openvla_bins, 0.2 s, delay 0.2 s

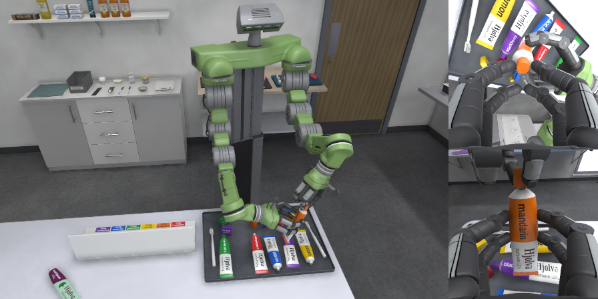R 266 258 1157, 93 20 31, 15 57 -81, 31, tips 18 -23 146, 18 24 146, -18 27 146, -18 -25 146. L 284 193 1135, -35 80 48, -76 6 -65, 19, tips 19 17 146, 18 -18 146, -18 -9 143, -18 9 143. Base. Camera 1005, -1 -84 -55

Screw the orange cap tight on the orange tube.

128 128 128 128 128 128 32 128 128 128 128 128 128 128 128 128 128 128 128 127 130 123 157 62 87 53 128 128 128 128 128 128 128 127 128 128 129 128 128 128 128
